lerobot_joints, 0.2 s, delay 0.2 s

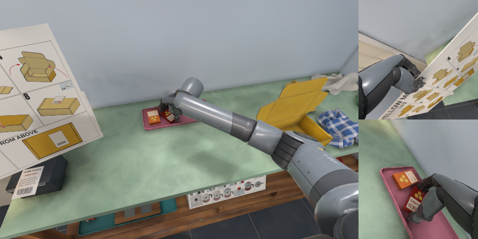R joints 45 35 -51 86 44 -55 19, 672 -74 840, 3 -1 -100, 84 54 2, 72, tips 17 3 124, 28 91 125, 6 92 125, -16 88 121. L joints 104 101 -68 113 99 -104 46, 472 366 1264, -28 8 -96, -93 -26 26, 0, tips 17 -39 123, 24 -53 124, 6 -51 124, -13 -51 121. Torso joints 640. Base. Camera 128 -14 1394, 67 -13 -73, -19 -98 0
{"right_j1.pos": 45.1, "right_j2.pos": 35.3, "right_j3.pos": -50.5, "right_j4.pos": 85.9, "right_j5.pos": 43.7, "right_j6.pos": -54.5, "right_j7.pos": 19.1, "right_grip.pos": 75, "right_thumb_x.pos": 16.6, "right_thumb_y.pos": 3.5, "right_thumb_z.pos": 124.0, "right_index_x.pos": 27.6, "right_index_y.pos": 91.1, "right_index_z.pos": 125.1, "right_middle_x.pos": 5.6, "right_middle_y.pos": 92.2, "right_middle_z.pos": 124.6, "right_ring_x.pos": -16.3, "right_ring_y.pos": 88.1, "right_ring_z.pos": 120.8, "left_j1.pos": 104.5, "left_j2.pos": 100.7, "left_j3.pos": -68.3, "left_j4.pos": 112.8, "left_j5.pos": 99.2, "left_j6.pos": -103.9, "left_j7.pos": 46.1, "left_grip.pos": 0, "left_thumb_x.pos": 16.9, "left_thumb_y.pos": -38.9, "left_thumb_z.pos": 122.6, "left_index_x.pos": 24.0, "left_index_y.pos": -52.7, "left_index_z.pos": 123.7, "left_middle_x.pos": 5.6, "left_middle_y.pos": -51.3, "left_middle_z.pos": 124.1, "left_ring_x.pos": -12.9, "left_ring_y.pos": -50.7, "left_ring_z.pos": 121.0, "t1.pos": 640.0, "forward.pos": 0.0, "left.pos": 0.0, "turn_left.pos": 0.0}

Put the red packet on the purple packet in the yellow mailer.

{"right_j1.pos": 46.0, "right_j2.pos": 36.6, "right_j3.pos": -49.3, "right_j4.pos": 88.5, "right_j5.pos": 44.7, "right_j6.pos": -57.0, "right_j7.pos": 19.6, "right_grip.pos": 58, "right_thumb_x.pos": 17.8, "right_thumb_y.pos": 16.0, "right_thumb_z.pos": 124.5, "right_index_x.pos": 26.6, "right_index_y.pos": 82.0, "right_index_z.pos": 125.1, "right_middle_x.pos": 5.6, "right_middle_y.pos": 86.4, "right_middle_z.pos": 124.7, "right_ring_x.pos": -16.3, "right_ring_y.pos": 86.2, "right_ring_z.pos": 120.8, "left_j1.pos": 104.6, "left_j2.pos": 100.7, "left_j3.pos": -68.2, "left_j4.pos": 112.8, "left_j5.pos": 99.3, "left_j6.pos": -104.1, "left_j7.pos": 46.2, "left_grip.pos": 0, "left_thumb_x.pos": 20.8, "left_thumb_y.pos": -69.7, "left_thumb_z.pos": 107.4, "left_index_x.pos": 22.9, "left_index_y.pos": -36.0, "left_index_z.pos": 114.8, "left_middle_x.pos": 5.6, "left_middle_y.pos": -38.2, "left_middle_z.pos": 116.1, "left_ring_x.pos": -12.9, "left_ring_y.pos": -48.8, "left_ring_z.pos": 119.9, "t1.pos": 640.0, "forward.pos": 0.0, "left.pos": 0.0, "turn_left.pos": 0.0}
